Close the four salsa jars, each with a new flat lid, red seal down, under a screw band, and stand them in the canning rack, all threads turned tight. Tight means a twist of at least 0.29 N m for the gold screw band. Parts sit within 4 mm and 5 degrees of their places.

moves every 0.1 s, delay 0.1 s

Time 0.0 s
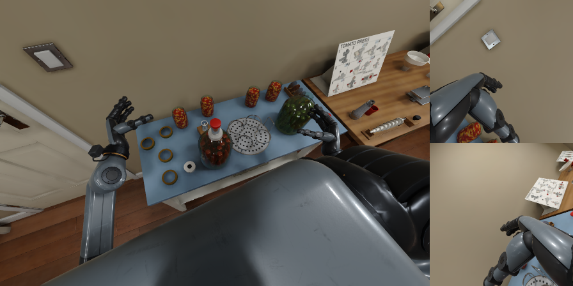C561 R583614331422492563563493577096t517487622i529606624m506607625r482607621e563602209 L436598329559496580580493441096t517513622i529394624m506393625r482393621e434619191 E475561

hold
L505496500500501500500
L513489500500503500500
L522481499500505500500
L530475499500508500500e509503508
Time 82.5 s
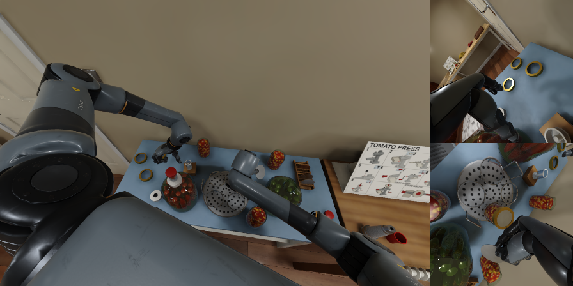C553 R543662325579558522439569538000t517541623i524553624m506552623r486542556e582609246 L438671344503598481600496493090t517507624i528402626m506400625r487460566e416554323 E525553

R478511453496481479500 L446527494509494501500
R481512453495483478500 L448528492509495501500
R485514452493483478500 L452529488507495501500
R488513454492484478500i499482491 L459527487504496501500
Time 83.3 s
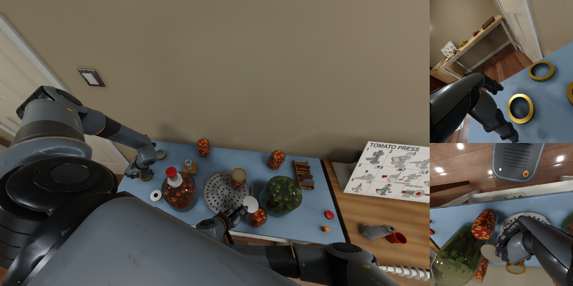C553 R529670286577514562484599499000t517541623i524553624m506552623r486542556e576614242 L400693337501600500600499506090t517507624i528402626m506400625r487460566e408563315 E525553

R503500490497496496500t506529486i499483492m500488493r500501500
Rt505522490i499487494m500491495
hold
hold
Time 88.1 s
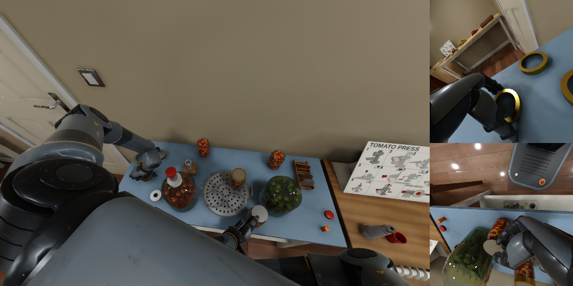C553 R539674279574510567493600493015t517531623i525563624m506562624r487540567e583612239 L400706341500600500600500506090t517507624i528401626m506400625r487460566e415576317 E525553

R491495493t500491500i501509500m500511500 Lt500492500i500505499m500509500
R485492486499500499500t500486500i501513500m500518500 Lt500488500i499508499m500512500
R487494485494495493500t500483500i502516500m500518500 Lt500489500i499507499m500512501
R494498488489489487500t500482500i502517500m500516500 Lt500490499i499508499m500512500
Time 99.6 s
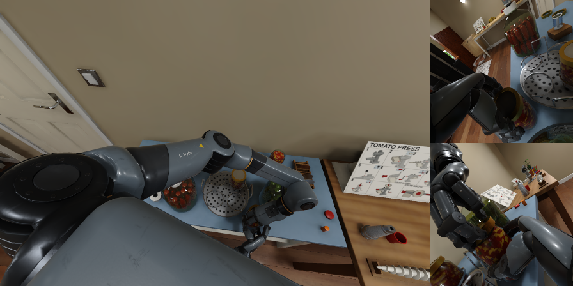C553 R544695284506521598600499494070t516503624i528590625m506590625r486543556e567623220 L544678283501600499596500529063t518492624i528410625m506416624r486457556e498587304 E525553

L497500501501527500500
L497500501501526500500
L497501501501527500500
L497500502501527500500
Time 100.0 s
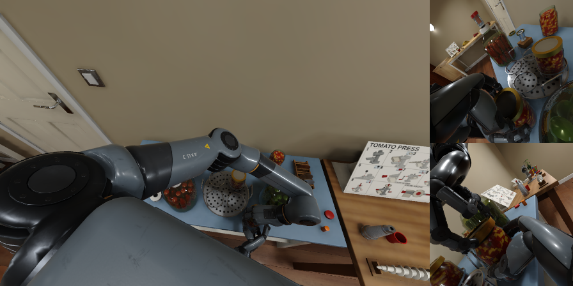C553 R544695284506521598600499494070t517503624i528590625m506590625r486543556e567623220 L543678283501600499599499488063t518492624i528410625m506416624r486457556e502583303 E525553

L498500502500527500500
L498500502500527500500
L498500502501527500500
L498500503501527500500t503462492
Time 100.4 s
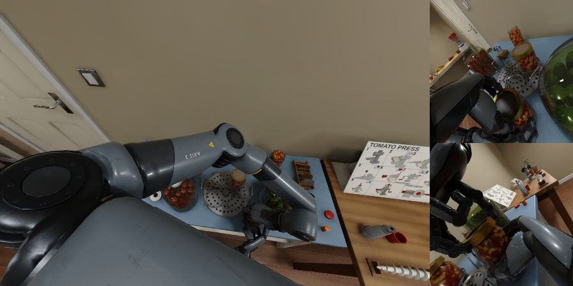C553 R544695284506521598600500494070t517503624i528590625m506590625r486543556e567623220 L543678283501600499586499449063t518492624i528410625m506416624r486457556e505579303 E525553

L498500502500527500500
L499501503500527500500
L499500503501527500500
L499500503501527500500
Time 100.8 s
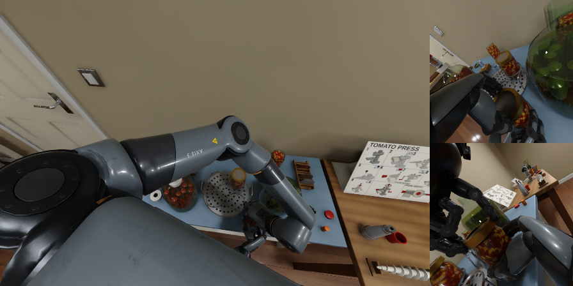C553 R544695284506521598600500494070t517503624i528590625m506590625r486543556e568623220 L542678283501600499554499416063t517492624i528410625m506416624r486457556e507572304 E525553

L499500503500527500500
L499500503500526500500
L500500503501526500500
L500500503501527500500
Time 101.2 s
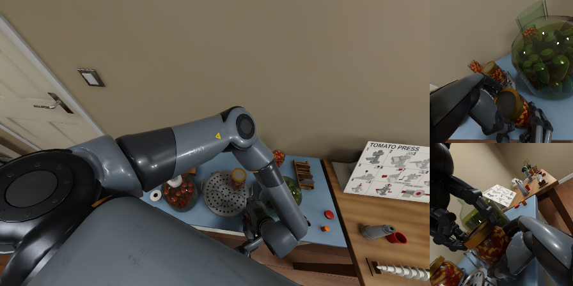C553 R544695284506521598600500494070t517503624i528590625m506590625r486543556e568623220 L541679284501600499520499402063t517492624i528410625m506416624r486457556e509567305 E525553

L500500503500527500500
L500500503500527500500
L501501503501527500500
L501501502501524500500
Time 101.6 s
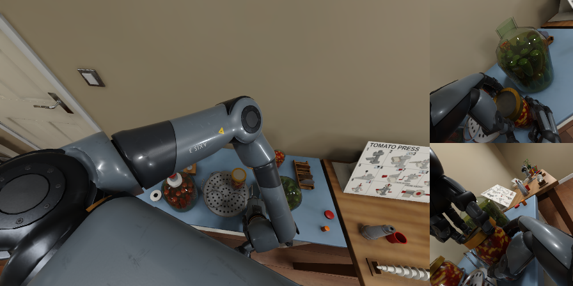C553 R544695284506521598600500494070t517503624i528590625m506590625r486543556e568623220 L541679285501600499479499402063t517492624i528410625m506416624r486457556e510560305 E525553

L500500501500515500500
hold
hold
L502500500t502471496i499515500m500512498e498503502
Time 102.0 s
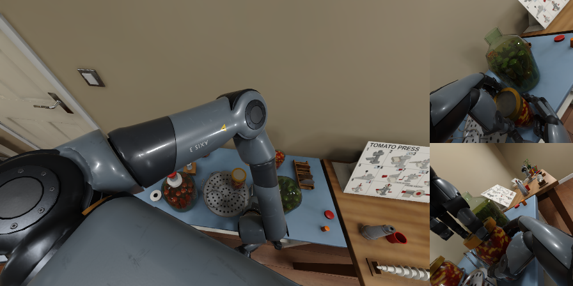C553 R544695284506521598600500494070t517503624i528590625m506590625r486543556e567623220 L541679285500600499456499410063t518492624i528410625m506416624r486457556e511556305 E525553

L504500499t501490500i500505501m500504500e496505504
L507500499t500501500i500499500m500499500e495506505
L510500498500499500500t501501500i500499500m500499500e494509505
L508500498500490499500t501500500i500498500m500498500e489518508
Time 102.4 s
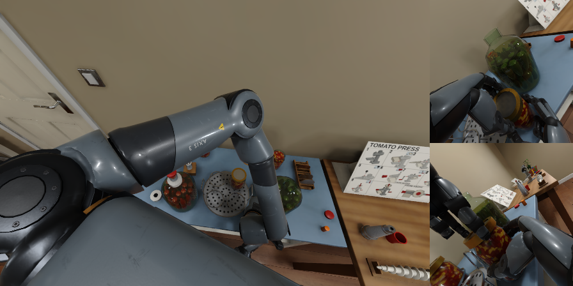C553 R544695284506521598600500494070t518504624i528591625m506590625r486543556e568623220 L542679285500600499457500410066t516494624i528409625m506415625r486457556e510557307 E525553

L504500499500478499500t502499500i500497500m500498500e482530511
L502500500499463499500t503503500i501494500m500495500r500501502e482537506
L501500500499453499500t503509500i501492501m500489500r500501505e487537498
L501500500500449500500t502512499i501492499m500487499r500501505e487541492
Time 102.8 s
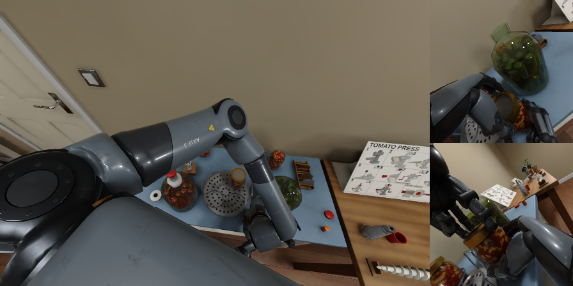C553 R544695284505521598600500495070t517504624i528591625m506590625r486543556e568623220 L544679285501600499487499401074t516498623i528405625m506411625r486457557e503569310 E525553

L501500498500449500500t500507500m500492500r500501505e485544489
L500500499499449500500t499501501i500497500m500498500r500501505e483543486
L500501500499450500500i500500501r500501504e482543481
L498501500500450500500i500502501r500501503
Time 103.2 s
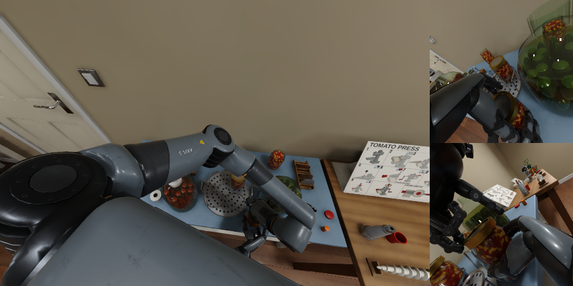C553 R544695284505521598600500495070t517504624i528591625m506590625r486543556e567623220 L545678285501600499562499421094t518509623i529397624m506399625r487459564e497587306 E525553

L498501500500450500500i500504500
L500501500500450499500i500501500e499507493
L500501500500450499500i500498499e501498501
L500500501500450499500e499493510
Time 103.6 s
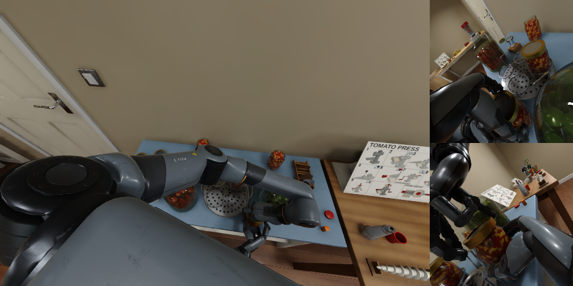C553 R544695284505521598600500495070t517504624i528591625m506590625r486543556e567623220 L544679285500600499599500487089t517507624i528403626m506400625r487460566e494596299 E525553

L500499501500449499500e490497513
L500499501499449499500
L500500501499449499500
L499501500499450499500
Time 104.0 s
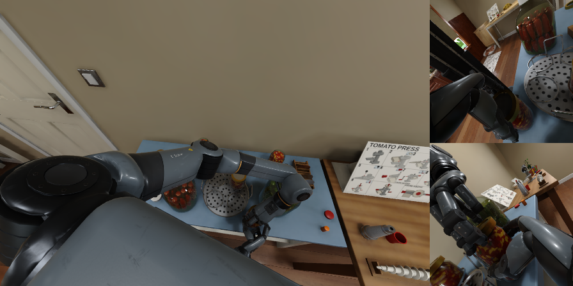C553 R544695284505521598600500495070t517504624i528591625m506590625r486543556e567623220 L544679285500600500579500561089t517507624i528403626m506400625r487460566e489596303 E525553

L499501500500450499500
L500500500500449499500
L500499499500449499500
L499500499500450499500
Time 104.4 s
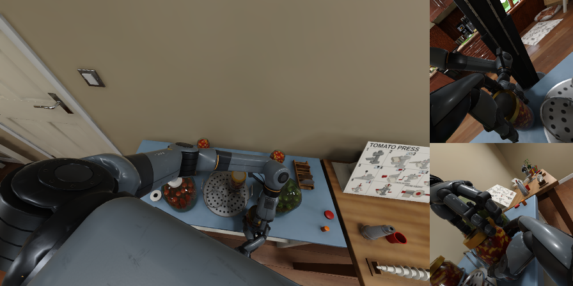C553 R544695284505521598600500495070t517504624i528591625m506590625r486543556e567623220 L544679285500600500514500599089t517507624i528403626m506400625r487460566e472603307 E525553

L500500500500450498500e448516491
L500499500500454498500
L500499499500460498500
L501499498500469498500
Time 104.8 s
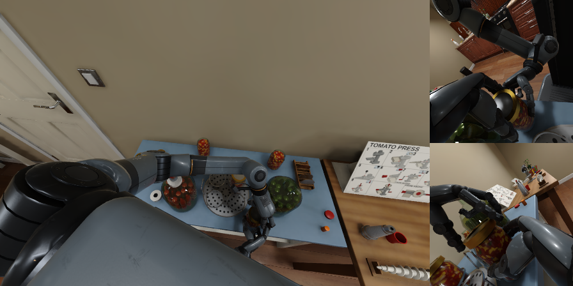C553 R544695284505521598600500495070t517504624i528591625m506590625r486543556e568623220 L544679286499600499443500582089t517507624i528403626m506400625r487460566e451609304 E525553

L500499499500479499500
L500499499500490499500
hold
hold
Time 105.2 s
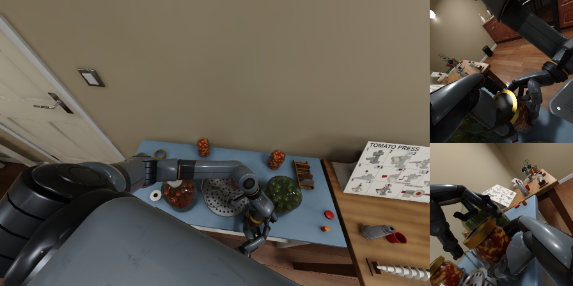C553 R544695284505521598600500495070t517504624i528591625m506590625r486543556e568623220 L544679285500600499418501558089t517507624i528403626m506400625r487460566e442610301 E525553

hold
Lt500495500i500500499m500505500
Lt500489500i499506499m500511500
Lt499489500m500512500
Lt499490500i500504498m500512500
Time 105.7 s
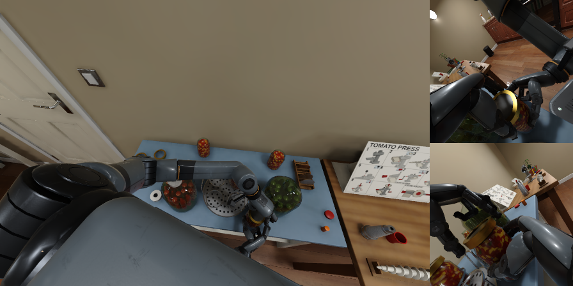C553 R544695284505521598600500495070t517504624i528591625m506590625r486543556e568623220 L544679285501600499418501558079t517501624i528406627m506405625r487460566e442610301 E525553

L500500500500503500500t500503500i500505499m500512500
L500499500500510500500i499509500m500499500
L500500500501519501500i499511500
L499502500501528501500t500494500i500501500m500503499
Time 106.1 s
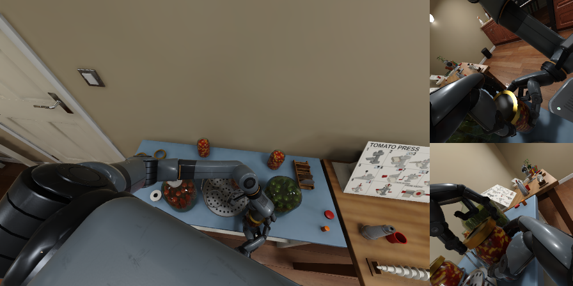C553 R544695284505521598600500495070t516504623i528591625m506590624r486543556e568623220 L544678285501600499422501563070t517500624i527413625m506414625r487460566e443610302 E525553

L499502501500535501500t500479500i500507500m500512498r500500498
L499502502500539500500t501466497i499514499m500518496r500500497
L500501501500542500500t502464496i499519498m500519496r500500497
L500501501501544501500t502464495i498521498m500521496r500500497
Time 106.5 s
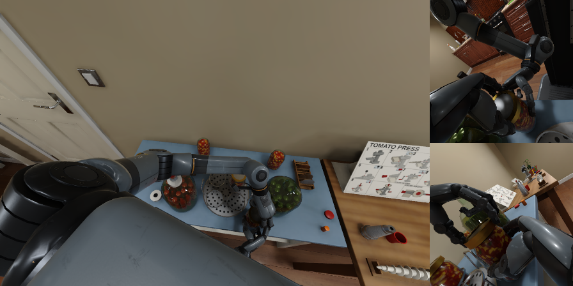C553 R544695284506521598600500494070t517504624i528591625m506590625r486543556e567623220 L544679285501600499462501593066t517496624i527413625m506414624r487460565e456607306 E525553

L500501502501545501500r500500497
L500501502501546500500r500500497
L501501502501547500500r500500497
L501502502502548500500
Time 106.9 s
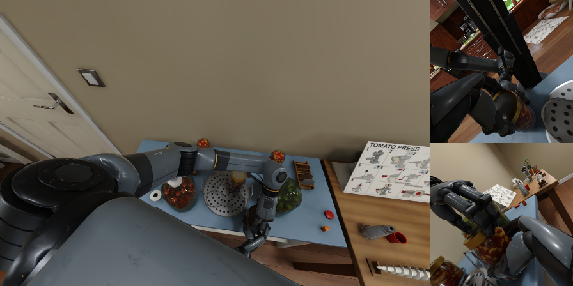C553 R544695284506521598600500494070t517504624i528591625m506590624r486543556e567623220 L544679285501600499529501596065t517495624i527413625m506415624r487460561e475601307 E525553

Rt503538494 L501501502502549500500r500499498
L501501502502550500500
L502501502502542500500
L502501502501529500500t503464495r500499499
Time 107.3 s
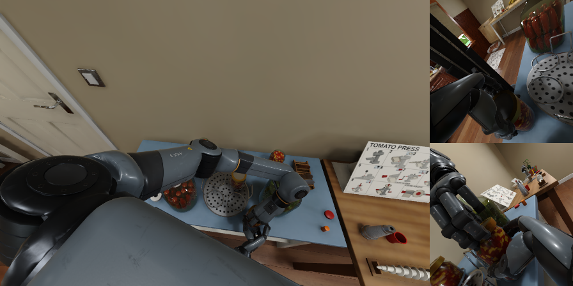C553 R544695284506521598600500494070t517504624i528591625m506590625r486543556e568623220 L544679285501600498586500550065t516495624i527413625m506415624r487459558e492594303 E525553

L502501502501520500500
L502501502501518499500
L502500502501517499500r500499499
L502501501501517499500
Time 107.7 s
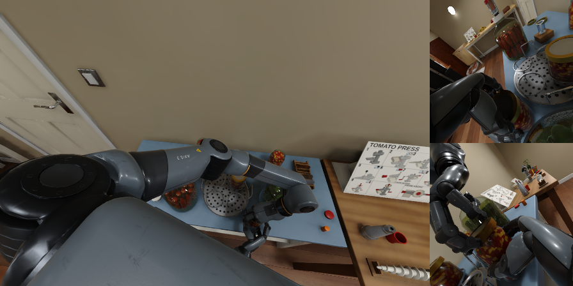C553 R544695284506521598600500494070t517504624i528591625m506591625r486543556e568623220 L544679285500600498599501516065t516495624i527413625m506414624r487458557e497591301 E525553

L502501501501525499500
L502500501501538499500
L502500501501548499500
L502501500501551499500
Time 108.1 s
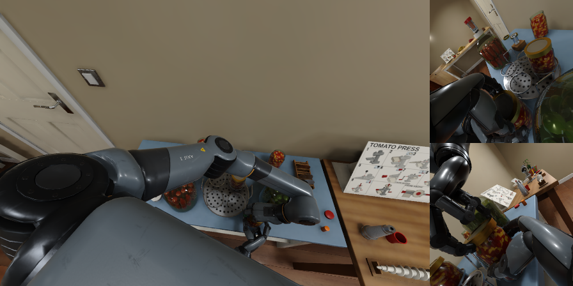C553 R544695284506521598600500494070t517504624i528591625m506591624r486543556e568623220 L544679285500600499597500476065t516495624i527413625m506414624r486457557e500588301 E525553

L502500500501547499500
L502500500500538499500t505464495
L501500500500526499500
Rt502537495i499480500 L501500500500511499500
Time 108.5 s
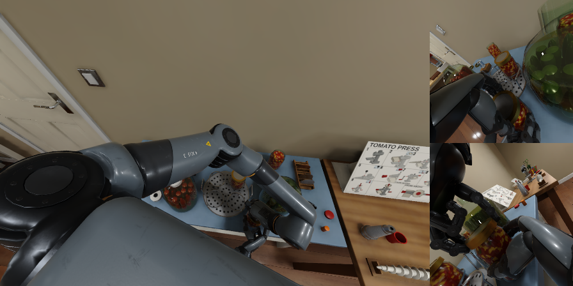C553 R544695284506521598600500494070t517504624i528591625m506591625r486543556e568623220 L544680285500600499560500420065t516495624i527413625m506415624r486457557e502580305 E525553

L502500500
hold
hold
L502500500500502499500
L502500500500505499500
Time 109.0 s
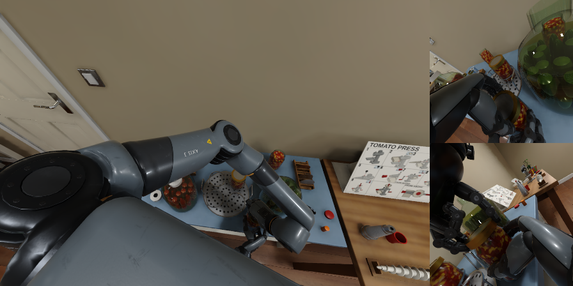C553 R544695284506521598600500494070t517504624i528591625m506591625r486543556e568623220 L544680285500600500552500415065t516495624i527413625m506415624r486457557e503579305 E525553

L502500500500508499500
L502501500500511499500
L502501500500513500500
L502500500500514499500
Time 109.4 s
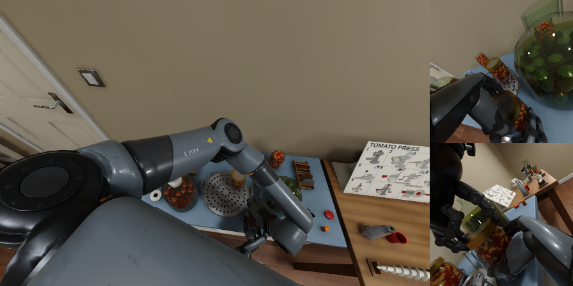C553 R544695284506521598600500494070t517504624i528591625m506591625r486543556e568623220 L544680285500600500542500409065t516495624i527413625m506415624r486457557e503577306 E525553

L502500500500514499500
L502501500500513499500
L502500500500513499500
Rt501537494m500479497 L502500500500514500500t506464495
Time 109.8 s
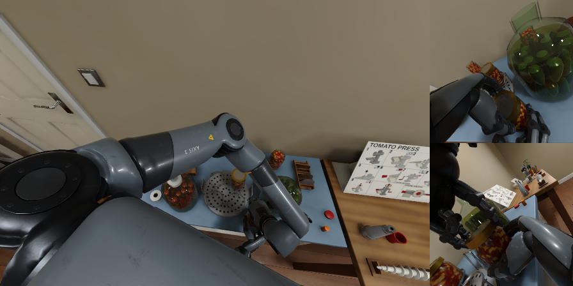C553 R544695284506521598600500494070t517504624i528591625m506591625r486543556e568623220 L544680285500600500523500403065t516496624i527414625m506415624r486457557e504574307 E525553

L502501500500514500500
L502501500500514499500
L502500500500514499500
L503500500500514499500
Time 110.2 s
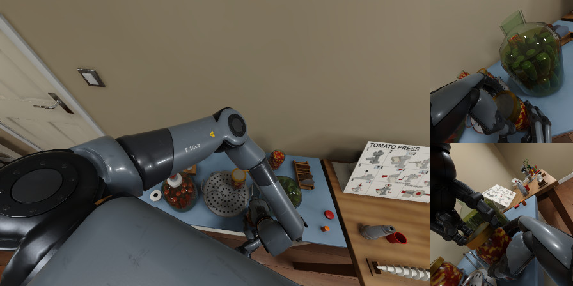C553 R544695284506521598600500494070t517504623i528591625m506591625r486543556e568623220 L544680285500600500502500400065t518496624i527414625m506416625r486457557e505571308 E525553

L503500500500514499500
L502501500500514499500
L502501500500514500500
L502500500500513500500
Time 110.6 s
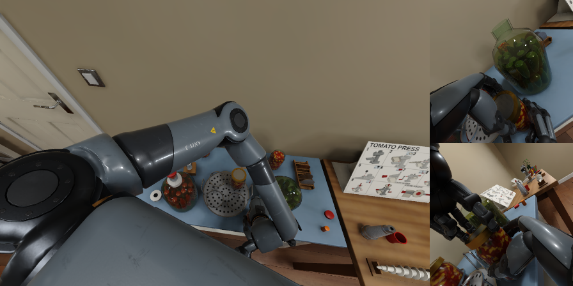C553 R544695284506521598600500494070t517505623i528591625m506591625r486543556e568623220 L544680285500600500481500402065t518497624i527414625m506416625r486457557e505567309 E525553

L503500499500514499500t502462495i498519498m500518496
L503501499500514499500
L502501499500512500500
L502500499500508499500t497462495m500517496
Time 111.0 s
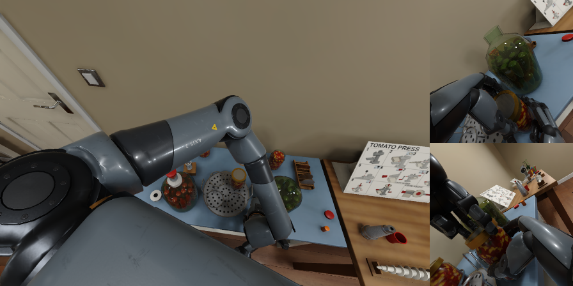C553 R545695284507521598600500493070t517505624i528591625m506591625r486543556e568623220 L544680285500600500462500407065t522497624i527414625m506417624r486457557e506563309 E525553

R500500500500500500500 L500500500500497500500
L500500499500495500500
L501500499t496462495
hold
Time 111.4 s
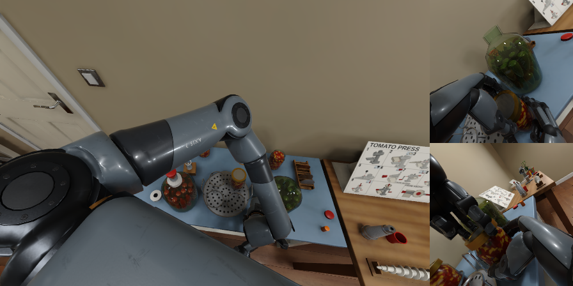C553 R545695284508521597600500491070t516504623i528591625m506591625r486543556e567623220 L544680286500600500463500407065t520497624i527414625m506417625r486457557e506563309 E525553

R500500499500498500500
Rt501519499i499490500m500489499
Rt499500500i500499500m500499500 Lt497462495
Rt500499500i500501500m500501500
Rt500499500i500502500m500502500
